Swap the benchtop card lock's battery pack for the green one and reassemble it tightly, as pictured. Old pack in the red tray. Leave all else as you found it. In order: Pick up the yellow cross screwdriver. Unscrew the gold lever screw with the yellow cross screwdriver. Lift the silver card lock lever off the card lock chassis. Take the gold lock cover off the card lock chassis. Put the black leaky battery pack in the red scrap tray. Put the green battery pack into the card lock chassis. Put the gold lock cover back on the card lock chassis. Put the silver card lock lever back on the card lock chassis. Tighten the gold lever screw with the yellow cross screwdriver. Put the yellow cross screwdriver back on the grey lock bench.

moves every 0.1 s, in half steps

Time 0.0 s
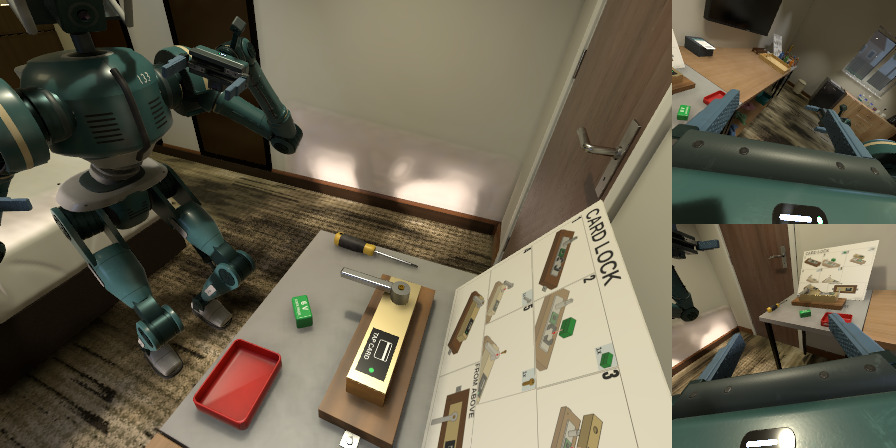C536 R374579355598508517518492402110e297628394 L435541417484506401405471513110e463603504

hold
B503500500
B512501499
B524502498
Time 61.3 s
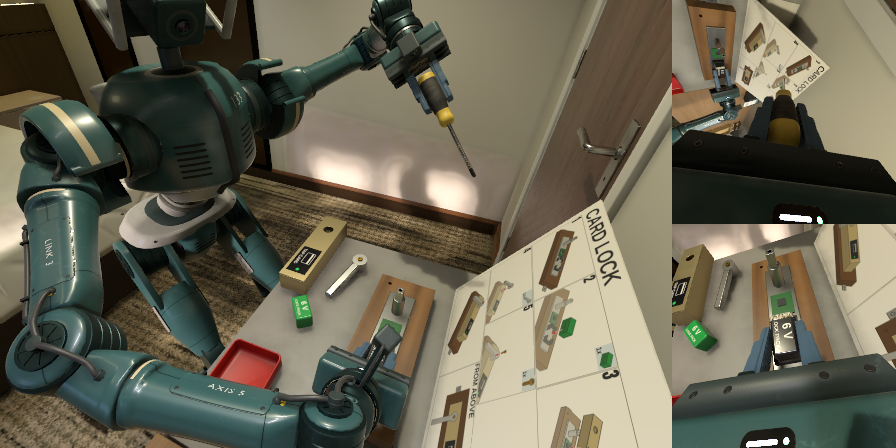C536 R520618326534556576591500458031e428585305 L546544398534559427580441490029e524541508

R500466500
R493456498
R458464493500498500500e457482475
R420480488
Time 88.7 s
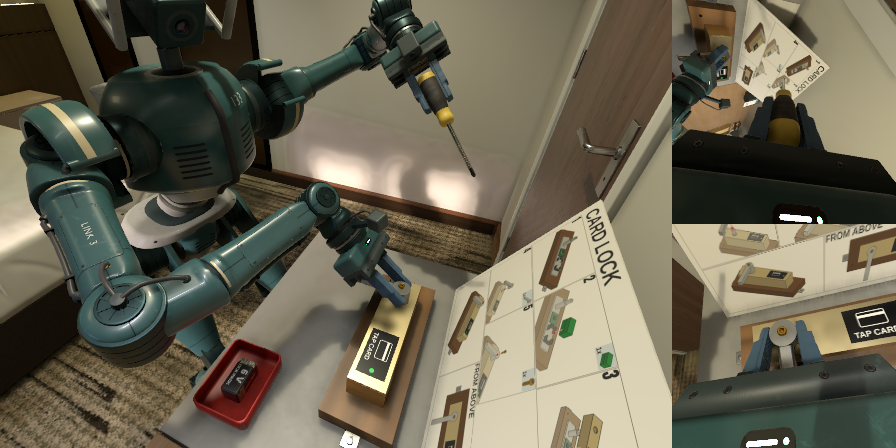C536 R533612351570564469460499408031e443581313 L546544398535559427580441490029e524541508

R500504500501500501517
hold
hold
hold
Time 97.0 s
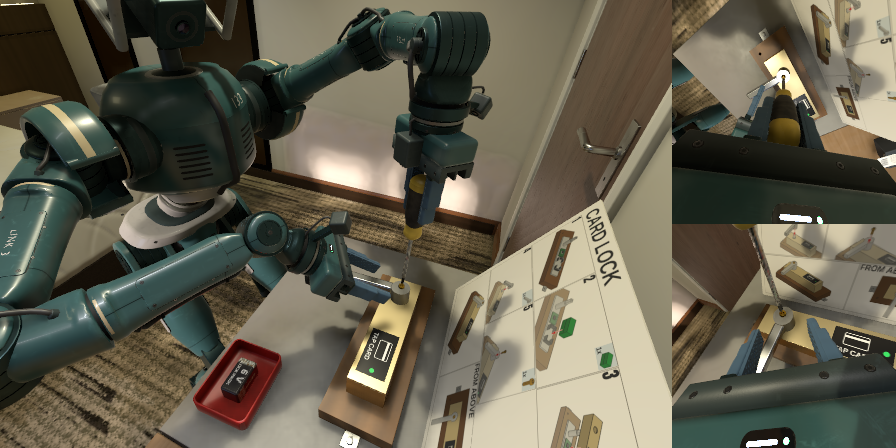C536 R522603350583554512515500401058e416575298 L531569351500600500536500407029e519523425

hold
L500500500
hold
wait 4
L500510500
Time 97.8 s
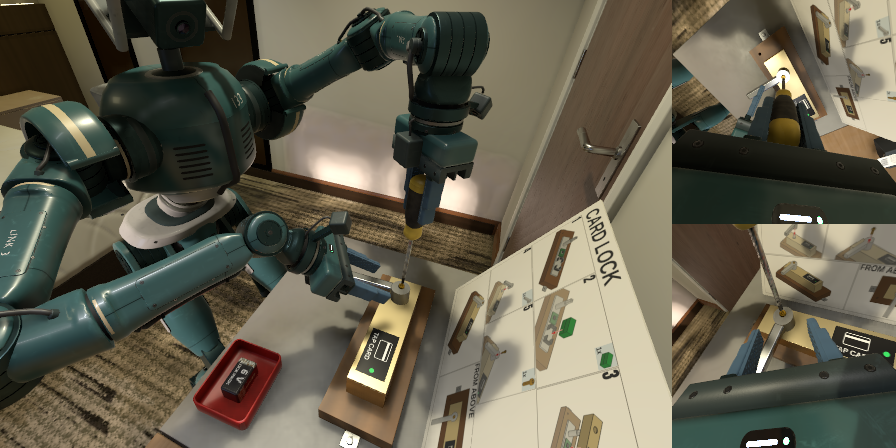C536 R522603350583554512515500401058e416575298 L531569351500600500536500407029e519523425

L500520500500506500500
L499516499500546500500
L500508497500590500500
L500508497500612500500
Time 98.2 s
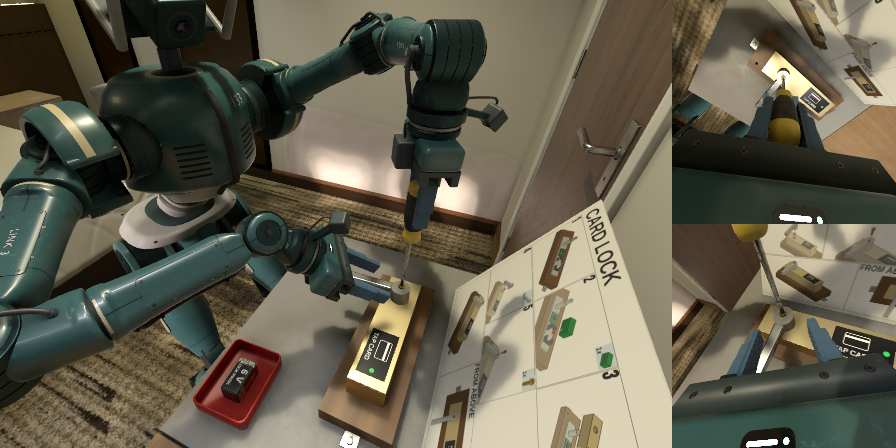C536 R522603350583554512515500401058e416575298 L530571351500600500493500400029e521525425

L500508497500616500500
L500510497500616500500
L499510499500618500500e506510497
L499510499500618500500
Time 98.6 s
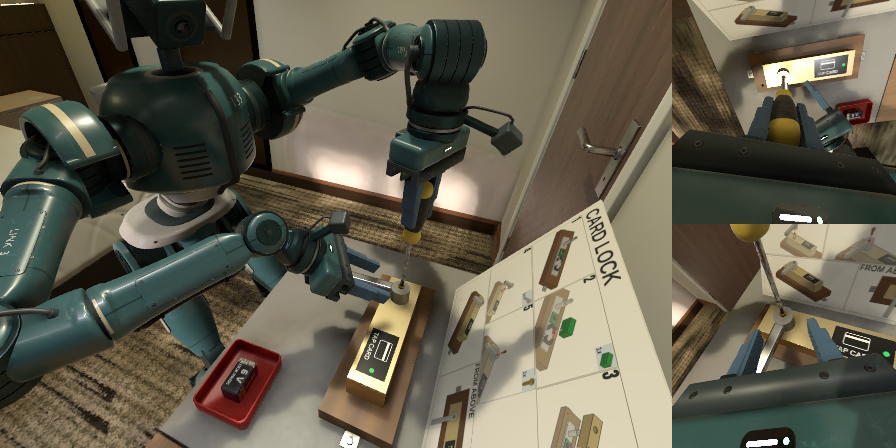C536 R522603350583554512515500401058e416575298 L530571350500600500420500440029e522528424

L497510500500618500500
L497510500500616500500
L497510500500618500500
L499510501500618500500
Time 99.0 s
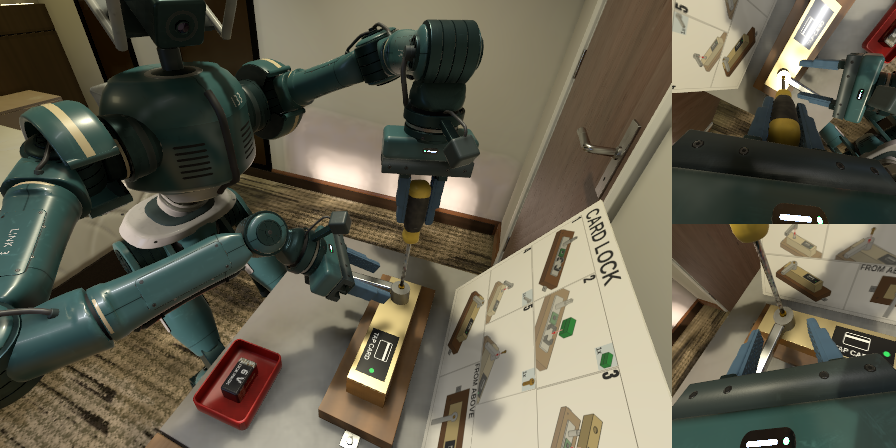C536 R522603350583554512515500401058e416575298 L529571350500600500401500510029e523530424

L499510501500618500500
L500510503500616500500
L500510503500616500500
L500510503500616500500
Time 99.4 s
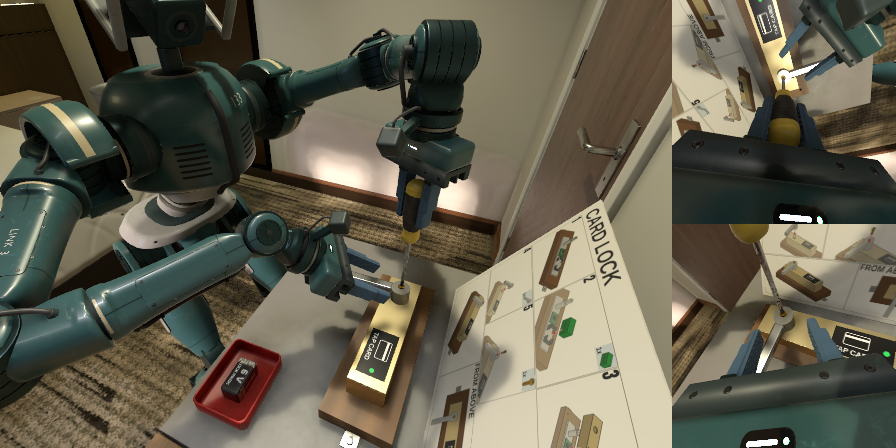C536 R522603350583554512515500401058e416575298 L529571351500600499452501588029e524533424

L500510503500616500500
L503510503500618500500e504508502
L503510503500618500500
L503510503500616500500
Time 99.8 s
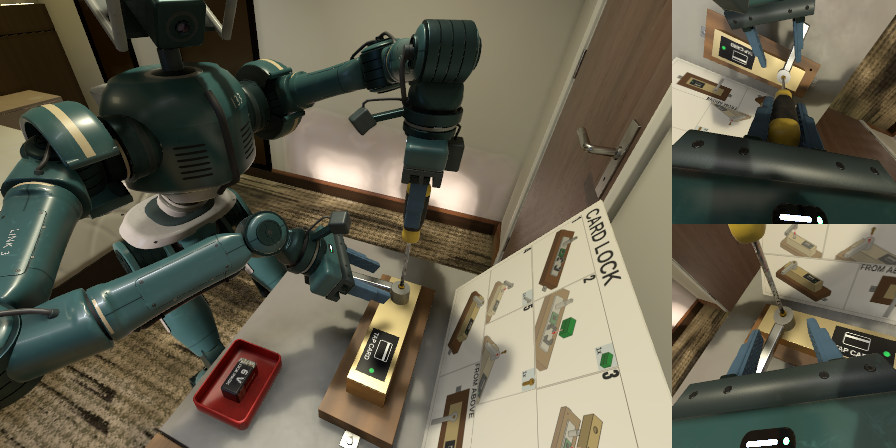C536 R522603350583554512515500401058e416575298 L529571351500600499535501594029e525534425

L503510503501616499500
L504510502501616499500
L504508502500610500500
L503498500500570500500
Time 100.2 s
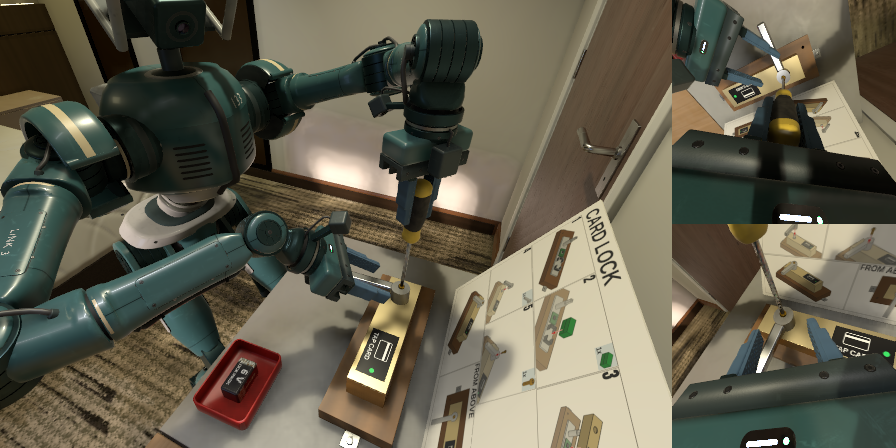C536 R522603350583554512515500401058e416575298 L530571352500600500591500541029e526536425

L503490500500520500500
L500488500501458499500
L496492498501410499500
L496498498500388500500
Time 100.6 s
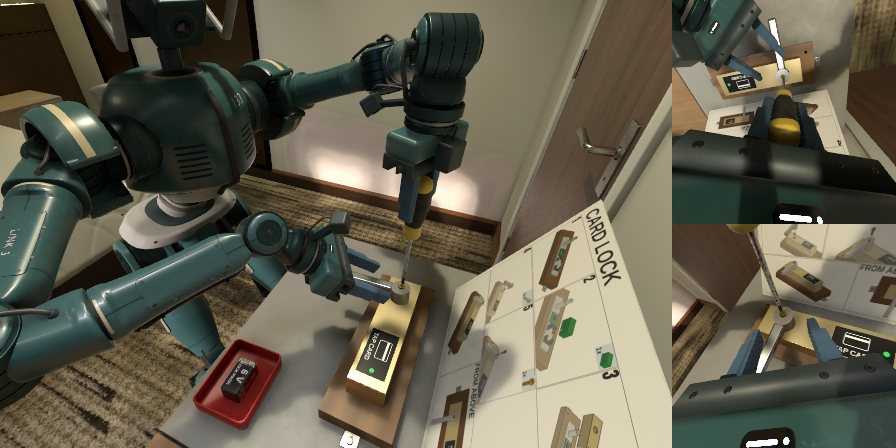C536 R522603350583554512515500401058e416575298 L529569351500600500568500573029e525535424

L497500497500386500500
L499500499501384501500e494486500
L499498496501384501500
L500498497500386500500
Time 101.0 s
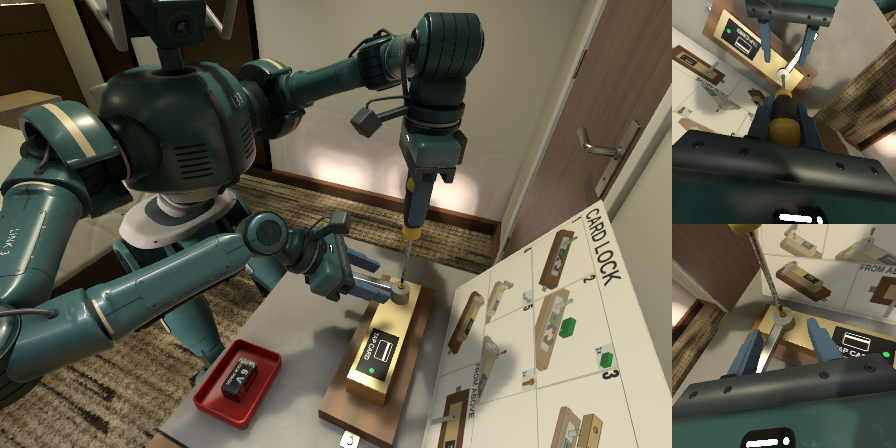C536 R522603350583554512515500401058e416575298 L529569351500600501490499599029e524533424

L500500497500386500500
L501500499500384500500
L503500497500384500500
L503498497500384500500
